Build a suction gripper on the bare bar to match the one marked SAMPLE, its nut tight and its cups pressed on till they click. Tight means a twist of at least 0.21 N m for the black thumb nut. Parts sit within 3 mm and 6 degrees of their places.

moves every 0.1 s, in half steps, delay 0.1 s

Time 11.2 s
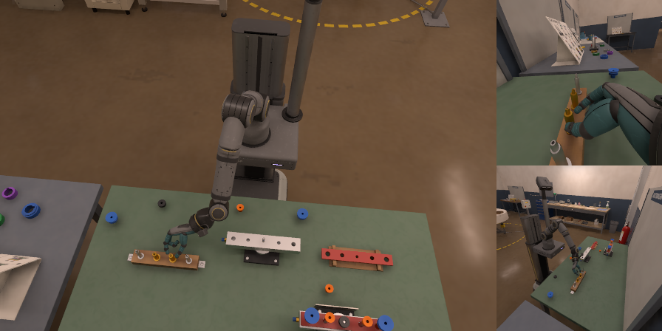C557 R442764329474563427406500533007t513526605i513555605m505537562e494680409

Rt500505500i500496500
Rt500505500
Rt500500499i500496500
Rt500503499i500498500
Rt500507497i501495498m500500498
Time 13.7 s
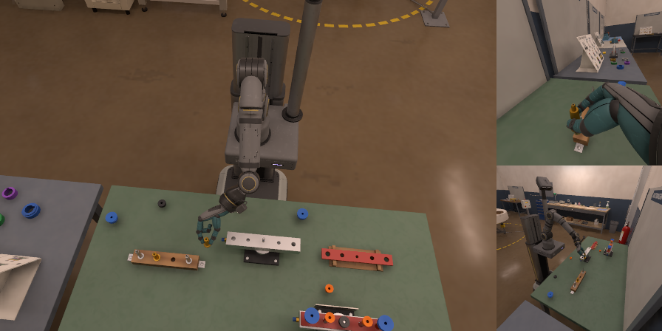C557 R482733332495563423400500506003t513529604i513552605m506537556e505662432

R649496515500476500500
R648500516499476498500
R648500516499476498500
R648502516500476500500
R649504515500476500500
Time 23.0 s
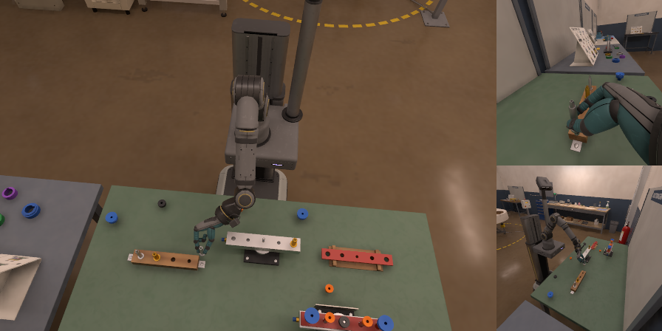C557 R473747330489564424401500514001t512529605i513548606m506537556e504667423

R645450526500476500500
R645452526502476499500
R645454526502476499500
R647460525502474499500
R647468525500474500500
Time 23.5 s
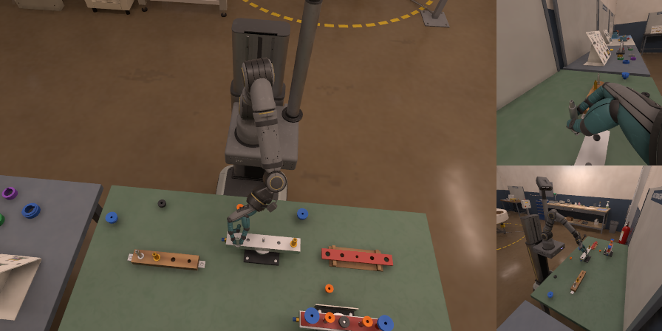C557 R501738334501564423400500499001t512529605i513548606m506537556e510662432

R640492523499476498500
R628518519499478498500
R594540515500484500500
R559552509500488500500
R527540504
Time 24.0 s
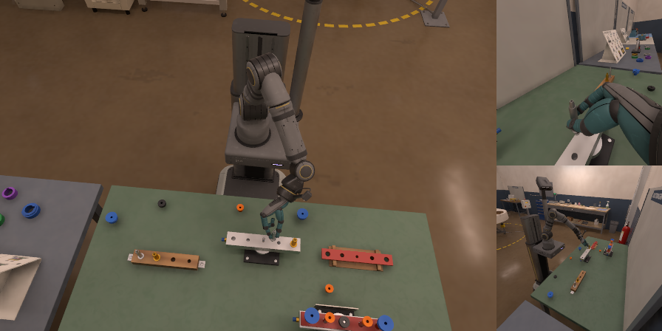C557 R527740338512564424401499484001t512529605i513548606m506537556e514663431

R511526502
R503510501
hold
hold
hold
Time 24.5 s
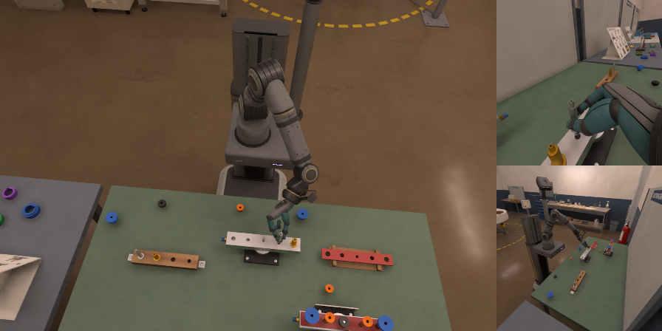C557 R528743339513564424402500482001t512529605i513548606m506537556e515664429

R497502499501500497500
R497506499503500497500
R497510499t502508498m500501499
R498512501
R500514500
R500516500
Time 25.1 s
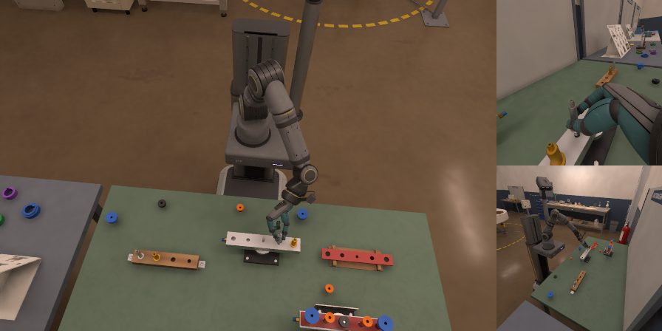C557 R528745339514565425402501482002t513529605i513548606m506538555e515664428

R500518500
R497520499
R498520501
R498520501
hold
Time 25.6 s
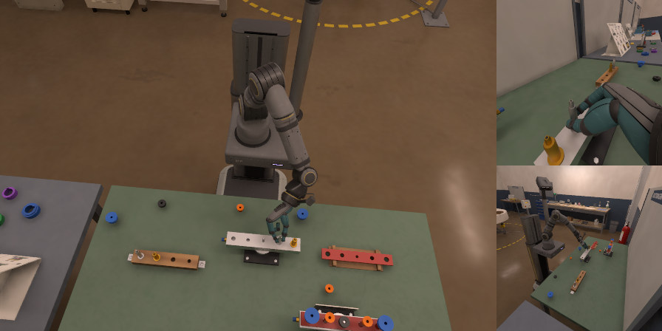C557 R528749339514565425402501482002t513529605i513548606m506538555e515665426

hold
R497502499
hold
hold
Rt501506498i501494498
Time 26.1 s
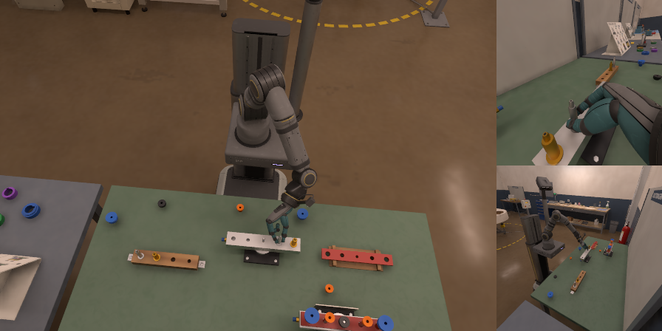C557 R528749339514565425402501482002t513529605i513548606m506538555e515666425

R498498501t500502499i500498499
Rt500499500i500501500
Rt500499500i500501500
Rt500498500i500502500
Rt500498500i499502500
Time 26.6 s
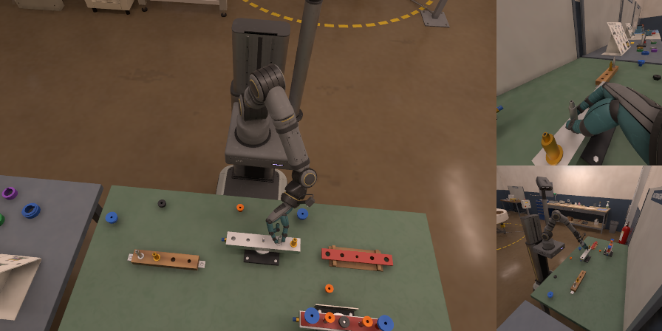C557 R528749339514565425402501482005t513527605i513550606m506538555e515666426

Rt500495500i499507500m500500501
R498500501t500495500m500500502
R497498503t500497499i500505499m500498504
R493486516m500498504
R484470530500502500500m499499504
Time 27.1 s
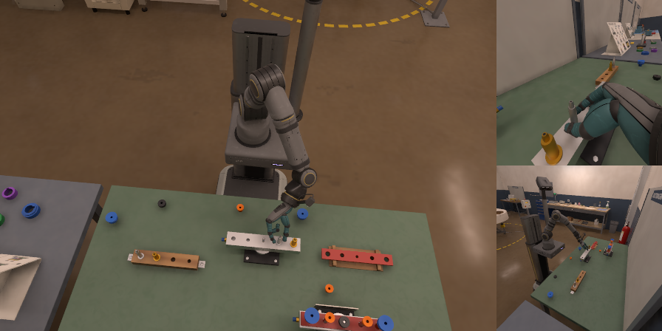C557 R528749339514565425402501482011t513522604i513556605m506536559e515665426

R451456529500506500500m499500504
R415452520500514500500m500500502
R382464505498520501500m500501502
R361482496498522501500
R351502491498524501500i500499500
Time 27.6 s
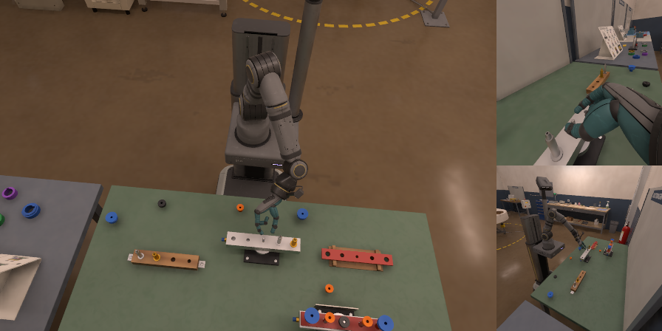C557 R510742343507564424400501492012t513522604i513557605m505537562e511661435

R348512490500524500500
R346520491500524500500
R346524491501524502500
R346526489499524503500
R348528488498526501500
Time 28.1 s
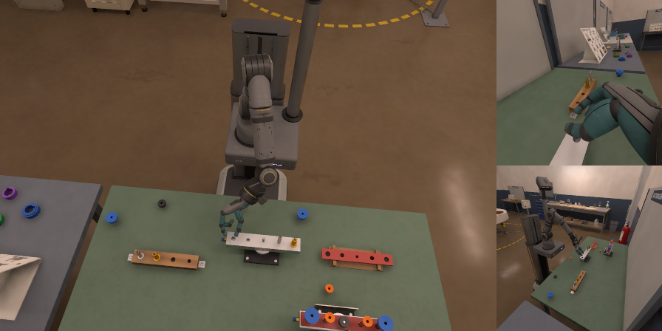C557 R481746341495564424400500507012t513523604i513556605m505537563e506662432

R348528488498526501500
R348530490498524501500
R348530490498524501500
R348530490498524501500
R348532490498524501500
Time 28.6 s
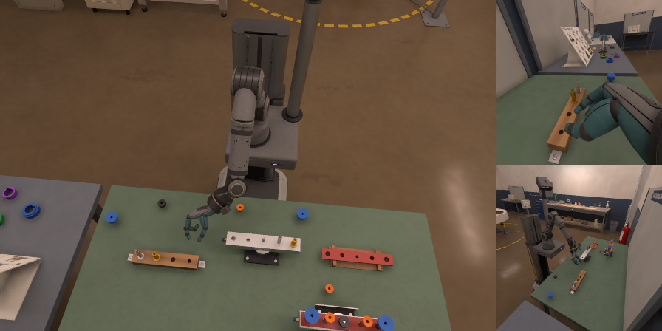C557 R452752339482563425403501523012t513523604i513556605m505537563e500667423

R348532490501524502500
R350532489501524502500
R352532488501524502500
R372528489498520501500
R394522492498516501500e452544471
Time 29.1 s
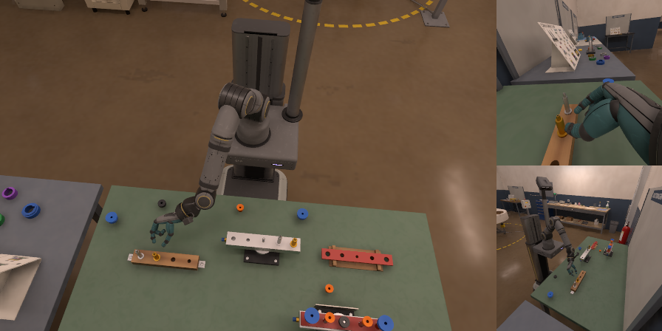C557 R426757337471563428407500537012t513523604i513556605m505537563e491676414

R431514494498510501500
hold
R485502499
hold
hold
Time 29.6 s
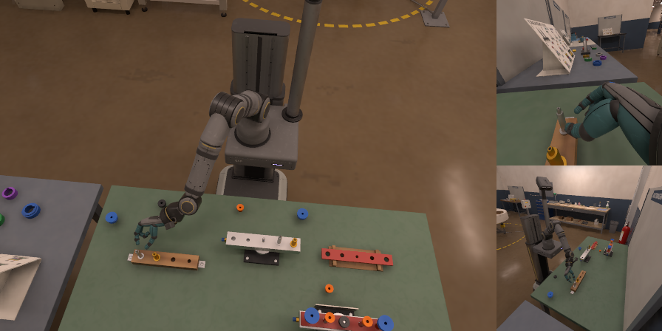C557 R417759337468563429409500541012t513522604i513556605m505537563e486680412

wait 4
R502498499
hold
hold
hold
R500500500
hold
hold
R495508493
R492514484
R489522476
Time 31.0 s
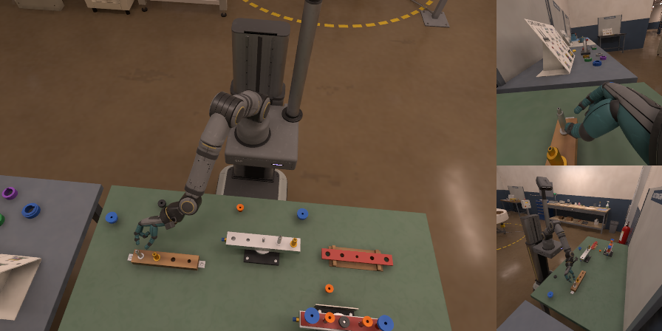C557 R417759336468563429409500541012t513523604i513556605m505537563e486681411

R487524473t500501500i500498500
R487524473t500503500i500496500
R488522475i500496500
R491516482t500503500i500495500
Rt500503500i500495500
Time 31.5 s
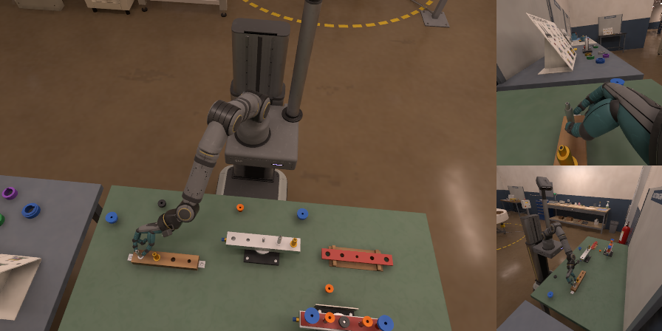C557 R415764332468563429409500541007t513525604i513553605m505537563e484686407

Ri501495500
Rt500503500i501495500
R500500500i500499500
Ri500496499m500500499
Rt500505499i501494498m500500497
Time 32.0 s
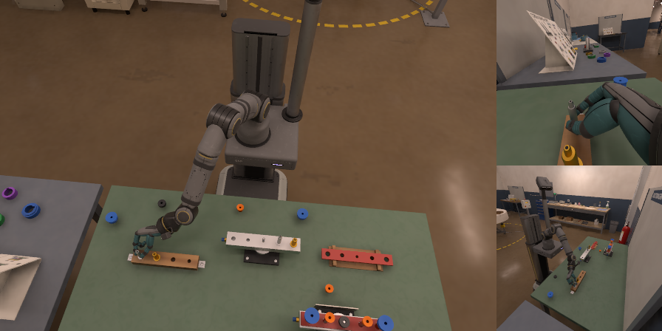C557 R415764331468563429409500541003t513527604i514548606m505537560e484687407

hold
Rt500506499i501493498m500500497
Rt500506498m500500497
R500496500
R500478500m500500497
R502454499
R509426501
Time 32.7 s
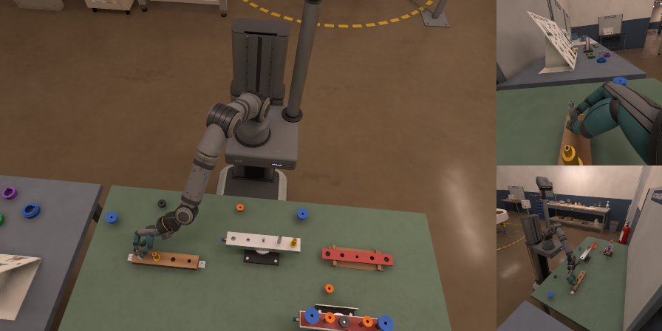C557 R415762331468563429409500541002t513527604i513547606m505537557e484686408

R523406504500496500500
R550398507500492500500
R576398509500486500500
R604416514500484500500
R622436515500482500500
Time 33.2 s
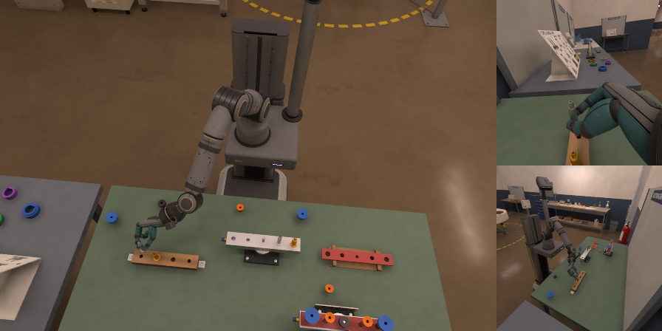C557 R427743332473563427406500535002t512527604i513547606m505537556e490673417

R635456517500482500500
R642470518502482499500
R645482519502482499500
R646490519502482499500
R646494519500482500500
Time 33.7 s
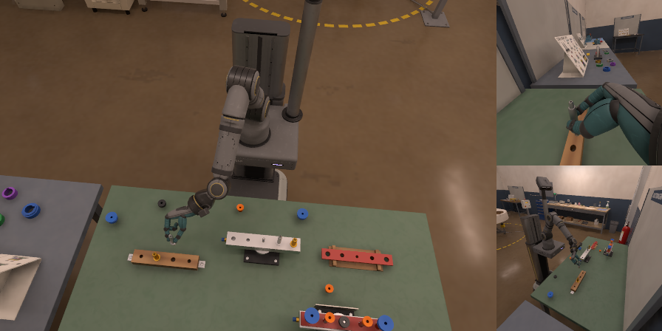C557 R451738335481563425403500525002t512527604i513547606m505537556e499665427

R646498519500482500500t502506499m500500499
R646498519499482498500
R646500517500482500500
R644500517500482500500
R644500517502482499500
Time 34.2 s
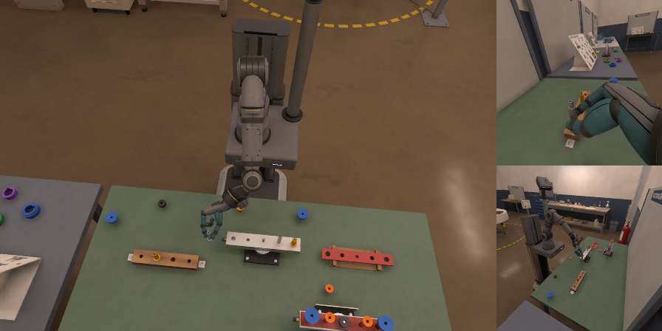C557 R482738338490562423401500512002t513527604i513547606m505537555e506662433

R639502517502484499500
R629508517502484499500
R597522512
R563534508500492500500
R532532505
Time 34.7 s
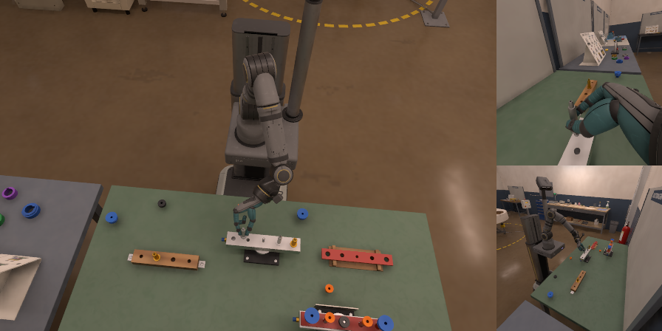C557 R502740341496563422400500504002t513527604i513547606m505537555e510662433

hold
hold
hold
hold
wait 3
R497500499
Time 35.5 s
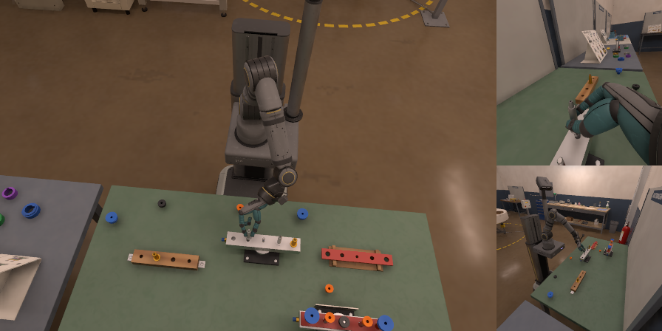C557 R503743341497563422400500503002t513527604i513547606m505537555e510662431

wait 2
R496502500
R494506500
R494510500
R496512500
R497514499
R498516501
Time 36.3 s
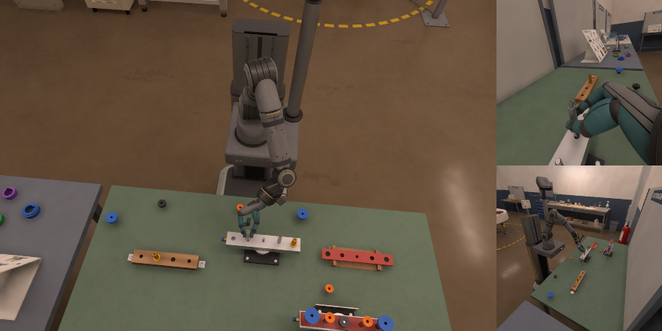C557 R503745341497563422400500503002t513527604i513547606m505537555e510663430

R498518501
R498522501
R497520499
R499518498
R499512498
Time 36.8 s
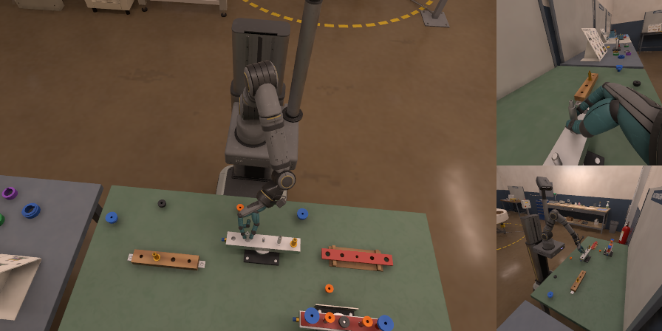C557 R503749341497563422400500503002t514527604i513547606m505537555e511664427

hold
R498502501
hold
hold
hold
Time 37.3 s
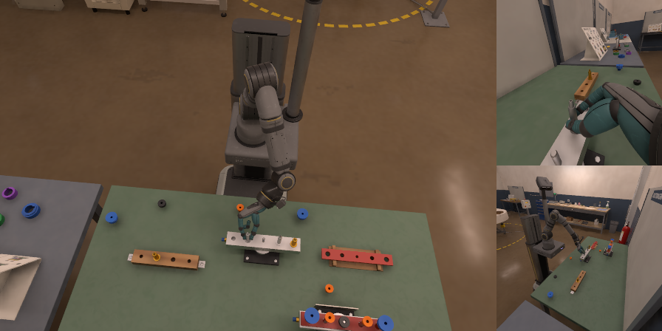C557 R503749341497563422400500503003t514527605i514547606m505537555e511664427

Rt500505499i501496499
Rt500502500i500499500
Rt500499500i500501500
R498500501t500499500i500501500
Rt500498500i500502500
Rt500498500i499503500
Rt500494500i499507500m500500501
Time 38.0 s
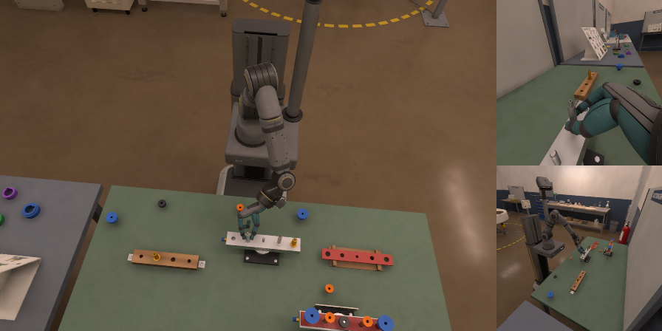C557 R503749341497563422400500503006t514525605i513549606m505537555e511664427

Rm500499503
R499496503t500499500i500502500
R496484519t499498500i500504500m500499503
R488474537500502500500t499500500m500499503
R454478548500510500500
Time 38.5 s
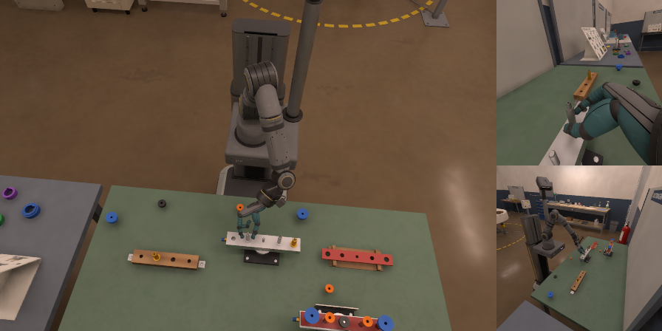C557 R502747344497563422400500504013t513521605i513557606m505536560e510663429

R415490548500518500500m500500502
R381506542500524500500
R363516534502528499500m500501501
R355522517502530499500m500501501
R351526502502532499500m500501501
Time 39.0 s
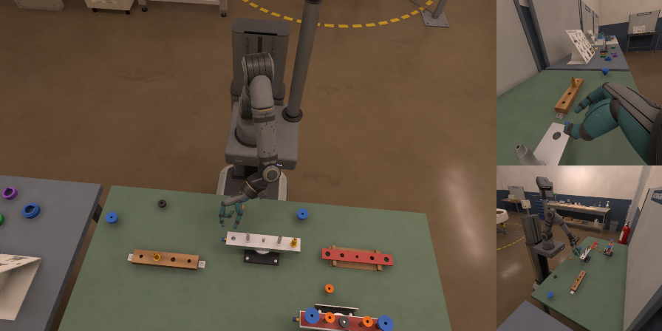C557 R482748351486563424402500517014t513520605i513558606m505536561e507661434

R352528482500532500500
R353530469500532500500m500500501
R355530457500532500500
R358530448500530500500
R362530442500530500500
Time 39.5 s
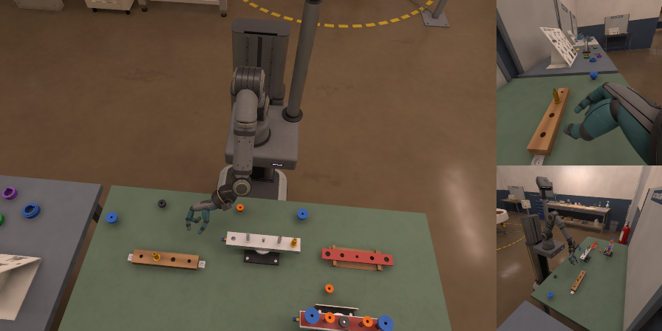C557 R452754345470564429408500539014t513520605i513558606m505536562e500667422

R369530437500528500500
R386526443500526500500
R409520452500520500500
R443512468
R469506482
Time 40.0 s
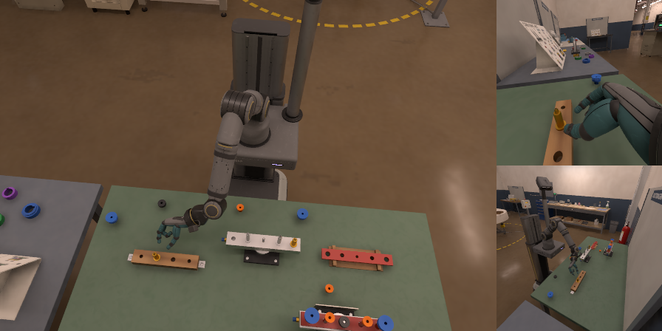C557 R432759336460564434415500552014t513520605i513558606m505536562e493678410

hold
R497502497500502500500
hold
hold
R500498500
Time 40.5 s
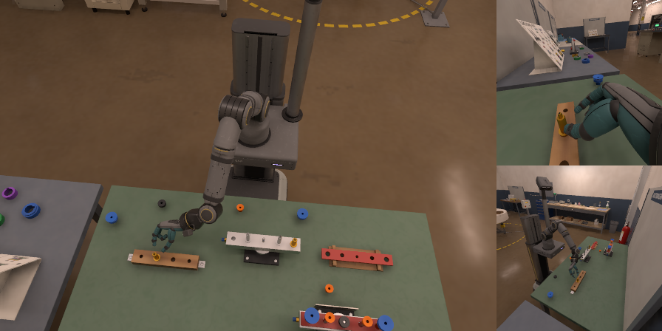C557 R432759335459564435415500553014t513520605i513558606m505536562e492680409

R499500498
R495506493
R490514485
R488520479
R484524474t500504500i500495500
R484524474t500506500i500493500
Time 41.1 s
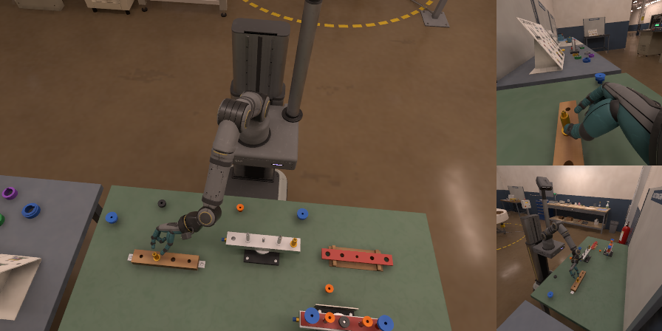C557 R430762332459564435415500553012t513522605i513556606m505536562e491683407

R486522475t500506500i500493500
R489516483t500506500i501492500
Rt500506500i501492500
Rt500503499i501495499
Rt500507498i501492497m500500498
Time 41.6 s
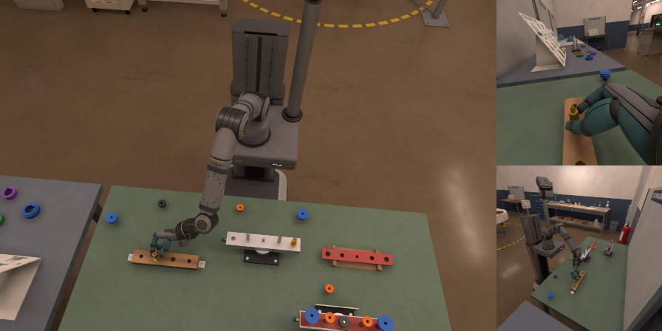C557 R428764329459564435415500553004t513526605i513549607m505536562e490687405

R500502500m500500497
Rt501511497i502490497
Rm500500497
hold
hold
Rt500509498m500500497
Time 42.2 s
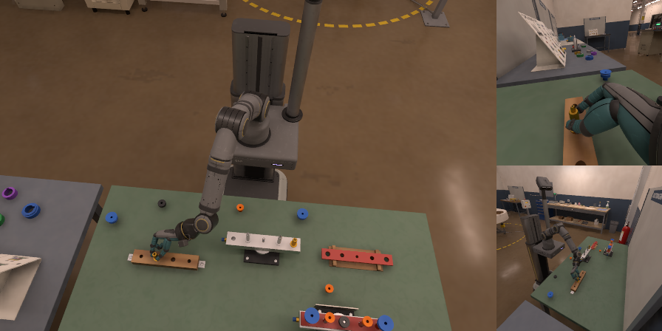C557 R428764329459564435415500553003t513527605i514549606m505537558e490687405

hold
R500486500
R500464500
R511440502498498501500
R533422507498494501500
R565424513500486500500
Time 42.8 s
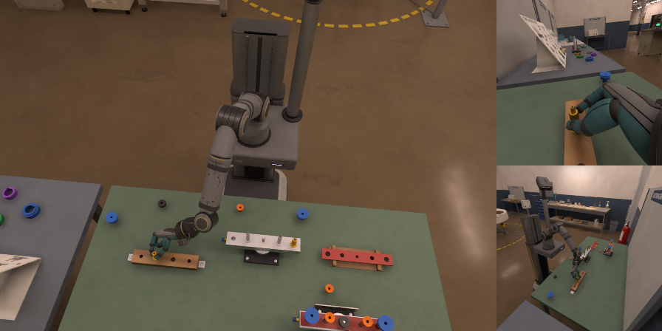C557 R429758330460563434415500552003t512527605i514549606m505537556e491683407

R599436522500480500500t502509498m500501499
R624448527500476500500
R636458531500474500500
R643462531500472500500
R645464532500472500500
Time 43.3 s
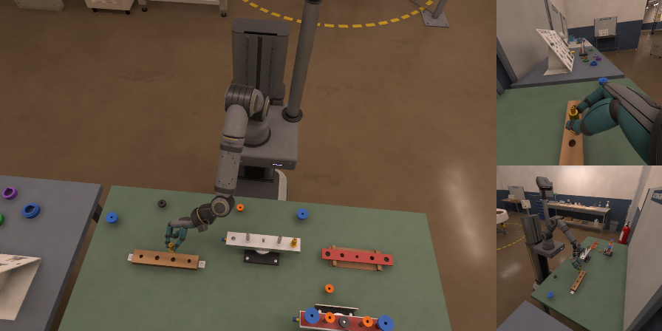C557 R452747334470563429408500539004t513527605i514549606m505538555e499670418

R645464532500472500500
R645464532502472499500
R643466531502472499500
R640468530502472499500t502510497i500490497
R619482525500476500500
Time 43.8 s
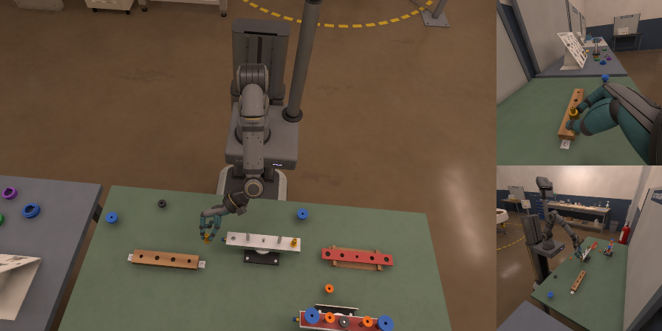C557 R479741339484563424402500521004t513527605i514549606m505538555e506663430

R588508517500482500500
R551522510
hold
R509512501
hold
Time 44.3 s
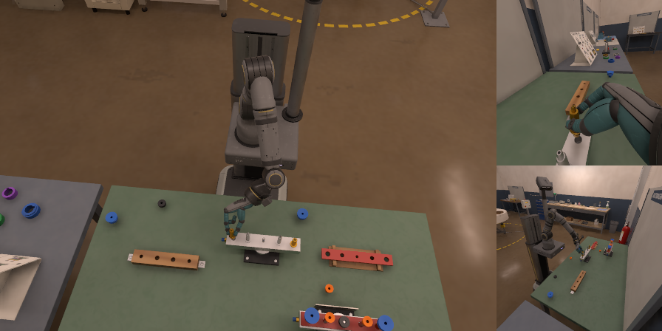C557 R491742342489563423401500514003t513528605i513549607m505538555e509662431

hold
hold
hold
R498502501503500503500
R500506500507500506500
R500508500507500508500
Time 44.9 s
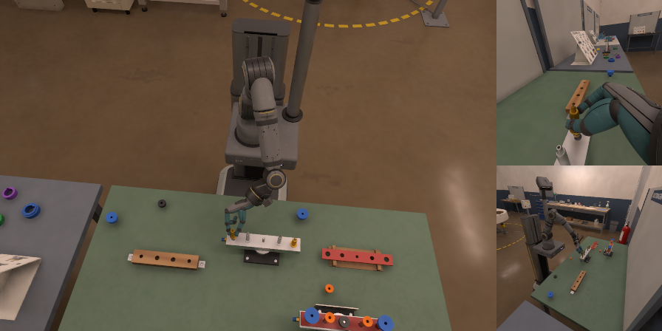C557 R491743342488565425401498514003t513528605i513549607m505538555e509662431

R499510498
R499512498
R499516498
R500520500
R498522501
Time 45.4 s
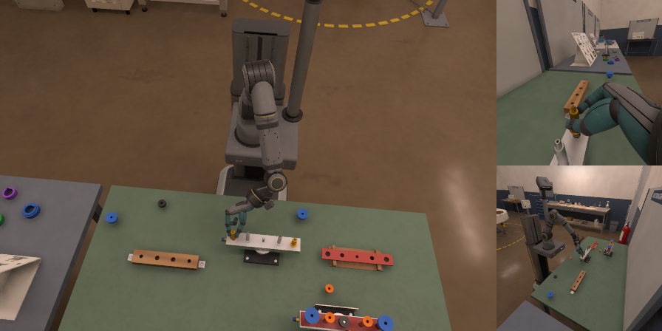C557 R492746342487566426401496514003t513528605i513549607m505538555e509664428

R498522501
R498518501
R497512499
hold
hold
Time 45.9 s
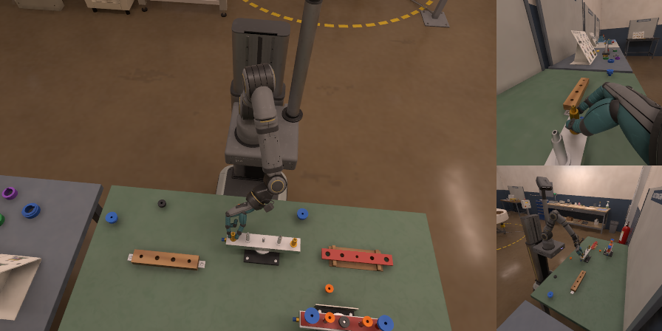C557 R491749342487566426401496514003t513528605i513549607m505538555e509665426

hold
R500500500
hold
hold
hold
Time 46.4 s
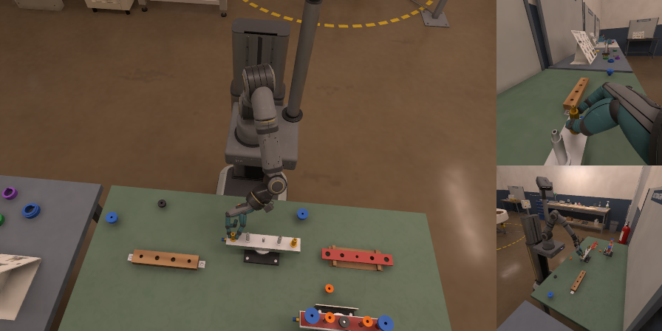C557 R492749342487566426401496514003t514528605i513549607m505538555e509665426

hold
hold
R500500500
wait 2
Rt500504499i501495499
R498500501t499500500i500499500
Rt500499500i500501500
R498500501t500498500i500501500
Rt500498500i500502500
Rt500497500i499503500
Rt500493499i499509498m500499502
Rt500495499i500507498m500499503
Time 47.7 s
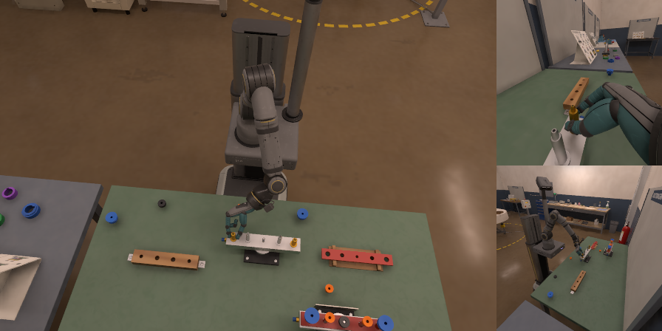C557 R492749342487566426401496514010t513523605i512553607m506537555e509665426

R499496503t499503499i500499499m500500503
R504484516t499500500i500501500m500500502
R512472532503496501500t499495500i500505500m500500502
R538466539507486506500t500487500i500513500
R568468536512474510500m500500502
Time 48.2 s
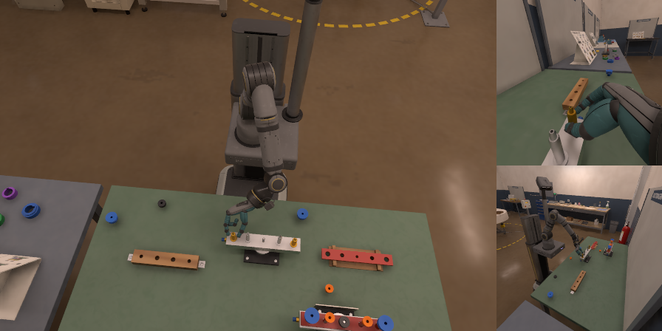C557 R493746345488566426401495512019t512518605i513561606m506537559e509662431

R590474528518464512500m500500504
R602480521521458516500
R607482517524456517500
R609484516524456517500
R610486513524456517500
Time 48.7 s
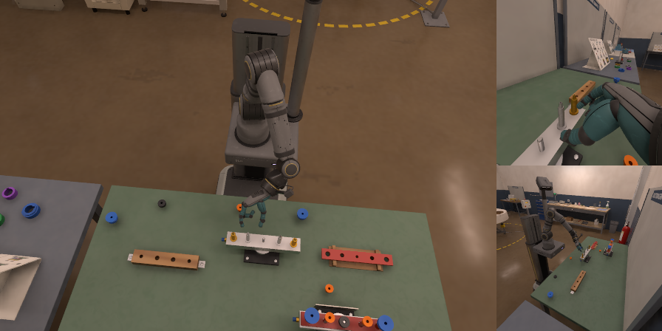C557 R512742350499575434402486485030t513510604i513568606m506537563e512660438

R611488509524454517500
R608492503524454517500
R608496497524454517500
R607500493524454517500
R606504487524454517500
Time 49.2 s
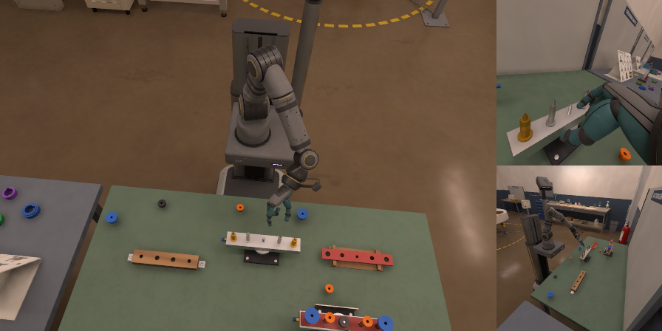C557 R534741351508585447413480455030t513510604i513568606m506537563e514660438

R607506482523454515500
R605510479521454516500
R604512475521454516500
R605514472522454517500
R604516469524456517500
